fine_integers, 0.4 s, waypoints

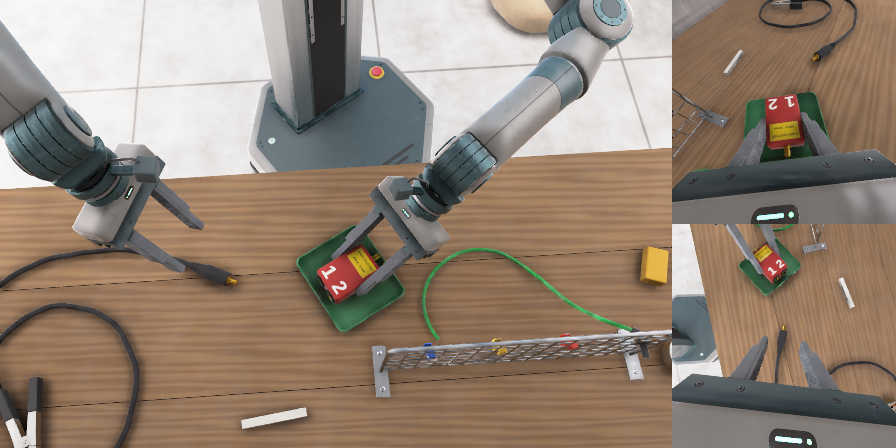R 367 -583 146, 29 20 -93, 56 -83 0, 59. L 522 -388 26, -6 -72 -69, -100 9 0, 60. Camera 742 -583 922, -31 23 -92, 61 79 -1
36686,-58349,14566,-28564,-8816,-5243,5869,52212,-38767,2648,16592,-18089,7054,5976

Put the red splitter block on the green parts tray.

36710,-58388,14536,-28571,-8832,-5264,5869,52229,-38705,2752,16558,-18103,7145,7776
